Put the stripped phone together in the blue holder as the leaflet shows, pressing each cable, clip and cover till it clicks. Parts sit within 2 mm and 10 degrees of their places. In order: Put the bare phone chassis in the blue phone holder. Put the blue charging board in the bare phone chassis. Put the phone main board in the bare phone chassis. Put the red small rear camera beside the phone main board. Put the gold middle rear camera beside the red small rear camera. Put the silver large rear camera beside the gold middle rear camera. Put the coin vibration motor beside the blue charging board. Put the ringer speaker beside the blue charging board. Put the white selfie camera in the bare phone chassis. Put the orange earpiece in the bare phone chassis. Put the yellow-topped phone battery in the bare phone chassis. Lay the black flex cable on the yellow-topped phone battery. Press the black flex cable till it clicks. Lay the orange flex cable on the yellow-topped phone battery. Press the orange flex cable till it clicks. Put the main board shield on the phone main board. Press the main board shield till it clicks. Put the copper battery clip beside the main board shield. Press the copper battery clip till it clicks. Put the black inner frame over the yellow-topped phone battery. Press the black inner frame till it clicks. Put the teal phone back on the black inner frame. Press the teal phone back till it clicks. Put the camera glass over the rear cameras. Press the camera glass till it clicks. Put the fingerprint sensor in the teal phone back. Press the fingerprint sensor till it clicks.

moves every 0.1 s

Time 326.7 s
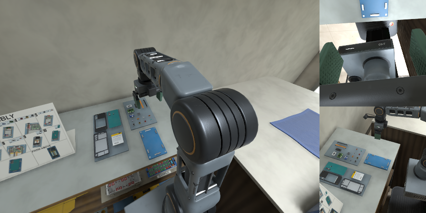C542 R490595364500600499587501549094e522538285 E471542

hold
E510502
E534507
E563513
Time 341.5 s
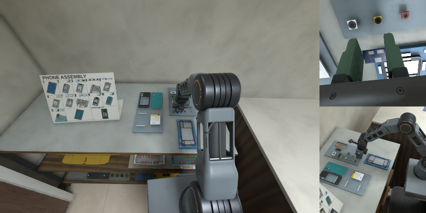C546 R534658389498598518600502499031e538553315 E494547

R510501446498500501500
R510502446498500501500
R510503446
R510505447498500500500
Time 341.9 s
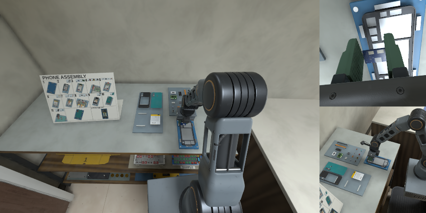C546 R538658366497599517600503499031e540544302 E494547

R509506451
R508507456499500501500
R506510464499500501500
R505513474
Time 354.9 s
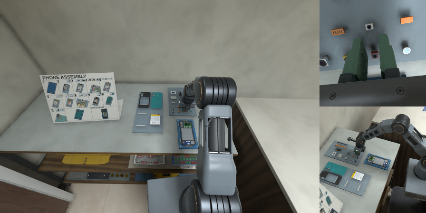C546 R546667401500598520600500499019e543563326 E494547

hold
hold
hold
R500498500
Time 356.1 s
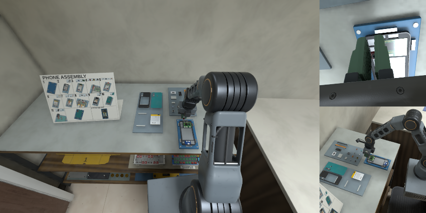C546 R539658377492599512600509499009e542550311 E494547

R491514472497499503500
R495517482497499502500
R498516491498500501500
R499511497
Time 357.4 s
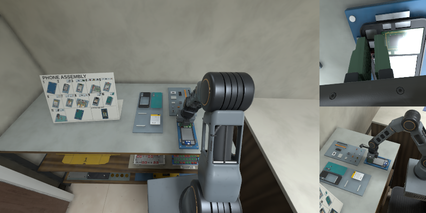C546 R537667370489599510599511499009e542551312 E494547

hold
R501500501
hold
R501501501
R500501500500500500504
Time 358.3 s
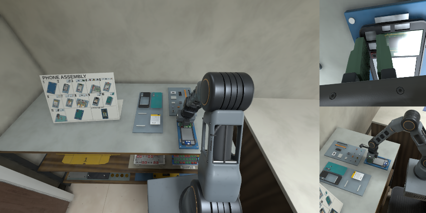C546 R538667371489599510599511499013e542551313 E494547

R500494500
R500493500
R500495500
hold
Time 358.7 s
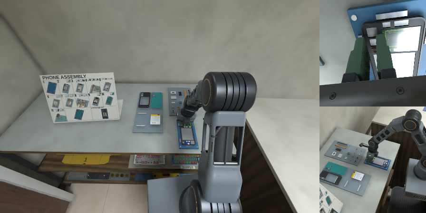C546 R538665371489599510599511499013e542550311 E494547

hold
R500494502500500500508
R500487507501500499500
R499484522502500498500
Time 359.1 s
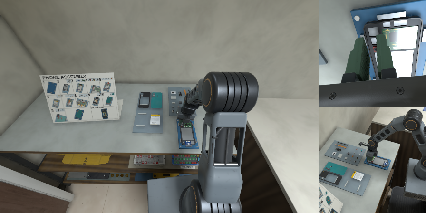C546 R537661373490599511599510499018e542549310 E494547

R498486536503500496500
R498493547504501495500
R498499548505501495500
R498505544505500496500
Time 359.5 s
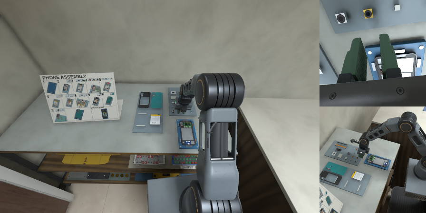C546 R537659391496599516600504499021e540554317 E494547

R498510537504500496500
R499514525503500497500
R499516515
R500514507
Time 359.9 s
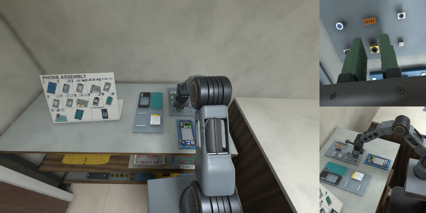C546 R536665401500598519600501499021e539562324 E494547

R500510503501500500500
R500505500
hold
R500500500
hold
R500500500500500500488
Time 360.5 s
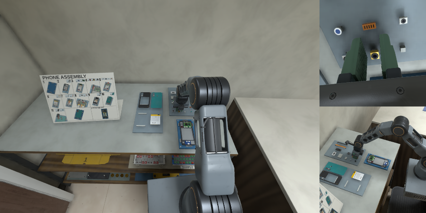C546 R536667401500598520600501499021e538563326 E494547

R500500500
hold
hold
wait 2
R500499500
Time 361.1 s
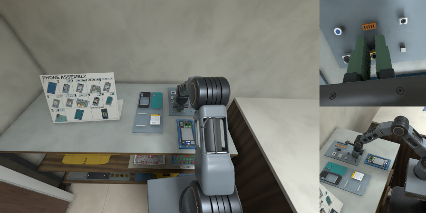C546 R536667401500598520600501499011e538563326 E494547

R500493499
R500485495499500501500
R501478483498500502500
R502476470497500503500
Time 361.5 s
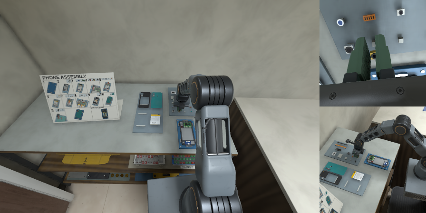C546 R536662398498598519600502499011e539559322 E494547

R502484459496500504500
R502495455496500504500
R502505458496500504500
R502510464496500503500
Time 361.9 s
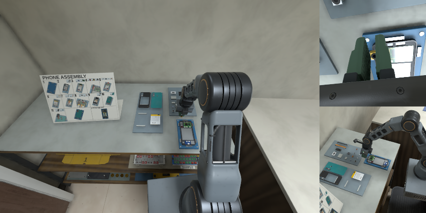C546 R537658381493599514600507499011e541550312 E494547

R501515475497500502500
R500517485498499502500
R500515493
R501510498
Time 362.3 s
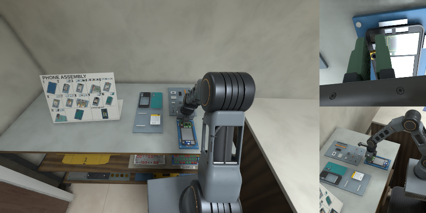C546 R537664373490599511599510500011e541550312 E494547

hold
R500501500
hold
hold
R500502500
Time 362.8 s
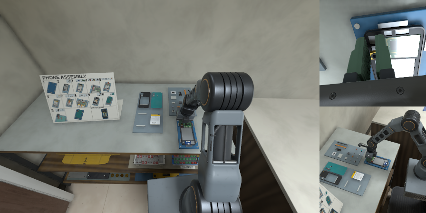C546 R537665373490599511599510500011e541551313 E494547

R500504500
R500505501
R500504501
hold
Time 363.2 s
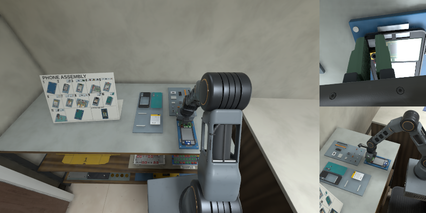C546 R537667374490599511599510500011e541552314 E494547

hold
R501500501
hold
hold
R500501500500500499504
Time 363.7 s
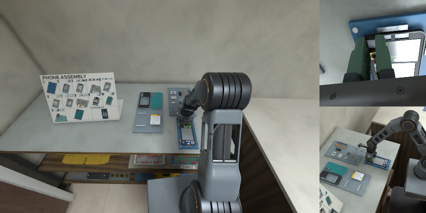C546 R538667374490599511600510500011e541552314 E494547

hold
hold
R500498500
R500496500
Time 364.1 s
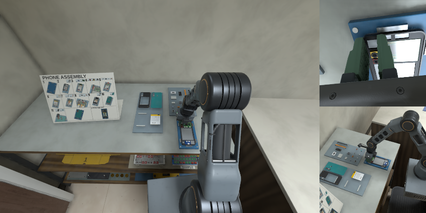C546 R538667374491599511600509500015e541552314 E494547

R500494500
R500493500
R500495500
hold
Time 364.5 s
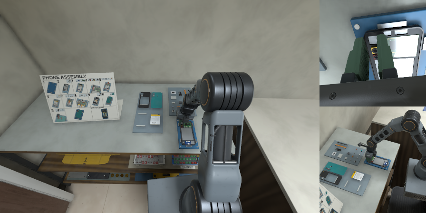C546 R538665374491599511600509500015e541551312 E494547

hold
R499493502500500500508
R498487507
R492484520502500498500
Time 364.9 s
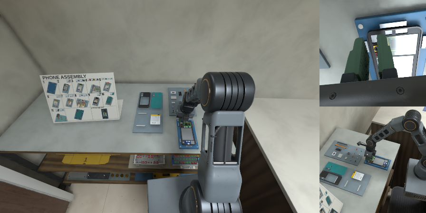C546 R537661376491599511600509500015e541550312 E494547

R487486533503501497500
R482493541504501496500
R482500543504500496500
R483506540504500496500
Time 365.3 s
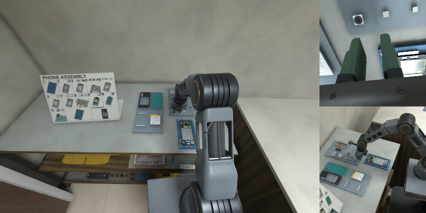C546 R530659393497599516600503499023e537555317 E494547

R486510533504500497500
R491514522503500498500
R495516513502500499500
R498514506
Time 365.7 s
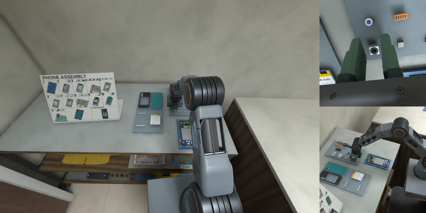C546 R526665401500598519600500499023e534562325 E494547

R499509502
R500504500
R500501500
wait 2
R501500500500500500488
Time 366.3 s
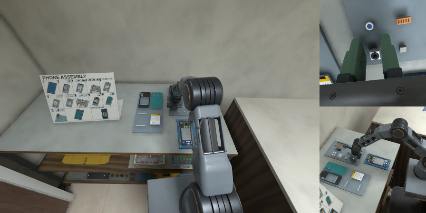C546 R526667401500598520600501499023e534564326 E494547

hold
R500500500
hold
hold
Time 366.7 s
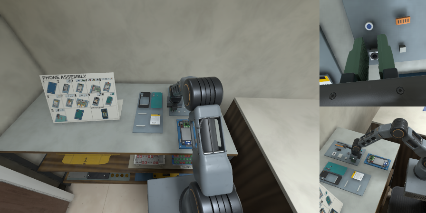C546 R526667401500598520600501499014e534564326 E494547

hold
R500496499
R501490498500500500497
R504482492499500501500
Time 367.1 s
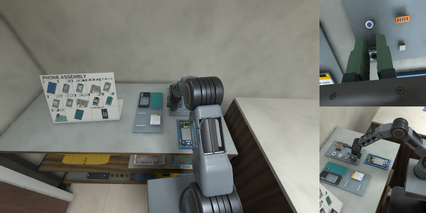C546 R526665401500598520600501499013e534563325 E494547

R509476481498500502500
R515478469497500503500
R518488461496500504500
R518500461496500504500
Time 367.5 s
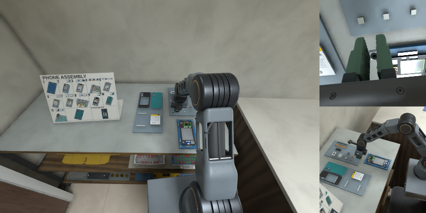C546 R532657390496599516600505499013e538553316 E494547

R516508465496499503500
R513513473497499502500
R508517483498500501500
R504516492
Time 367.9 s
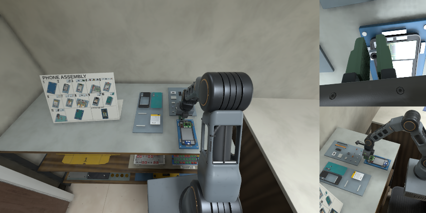C546 R537661378492599513600508500013e541551313 E494547

R501512497
R501507499
R500503500
hold
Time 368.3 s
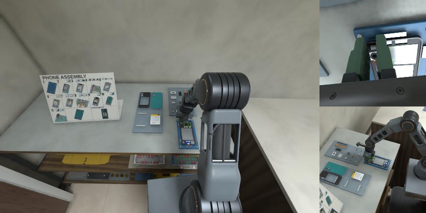C546 R537665377492599512600508499013e541552314 E494547

hold
hold
R500502501
R500504501
R500505500499500500500
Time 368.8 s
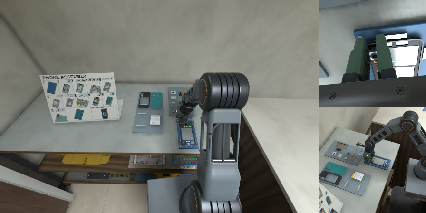C546 R537666378492599512600508499013e541553315 E494547

R500503500
R500502500
hold
R501500501
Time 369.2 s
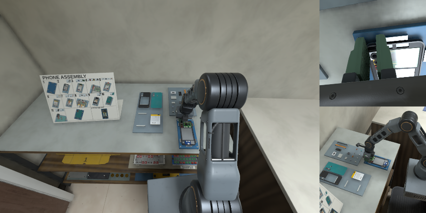C546 R537667378492599511600508499013e541553316 E494547

hold
R501501501
R501501500500500500504
hold
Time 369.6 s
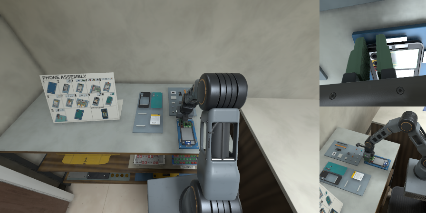C546 R538667378492599511600508499013e541553316 E494547

hold
R500498500
R500496500
R500493500
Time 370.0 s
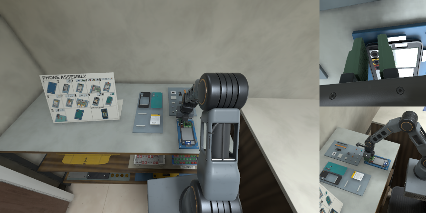C546 R538666378492599511600508499017e541553316 E494547

R500493500
R500495500
hold
hold
hold
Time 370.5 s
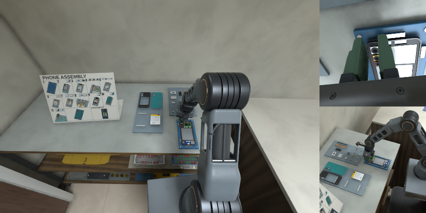C546 R538664378492599511600508499017e541552314 E494547

R499493503501500500503
R497487510
R492485525502500499500
R486488540503500497500
